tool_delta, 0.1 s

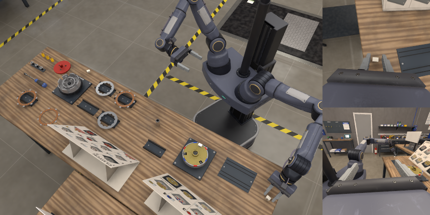R 106 1045 960, 77 7 -63, -63 -9 -77, 110. L 431 1274 308, -39 85 -36, -67 1 74, 33. Base. Camera 1329, -6 84 55, 100 7 0

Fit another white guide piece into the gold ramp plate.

R500500500500500500500 L495499507
